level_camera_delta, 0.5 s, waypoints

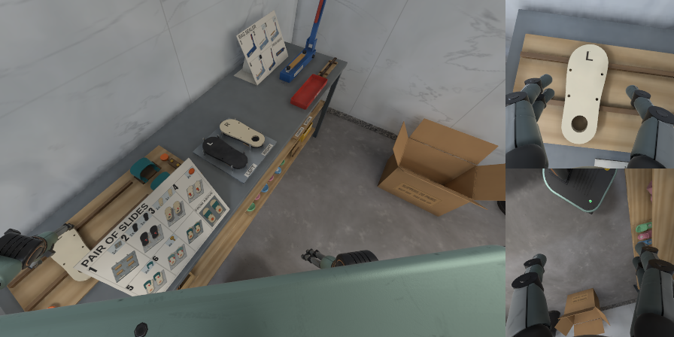R 224 722 76, -1 100 6, -63 -5 77, 126, tips 0 -75 146, 12 74 147, -12 74 147. L -661 717 166, -46 85 27, 50 0 87, 108, tips 0 64 145, 12 -62 146, -12 -62 146. Base. Camera 1649, 0 84 54, 100 0 0

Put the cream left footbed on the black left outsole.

R501501503500500500500i500500500m500500500 L501500503500500500501t500500500i500500500m500499500 B495505501
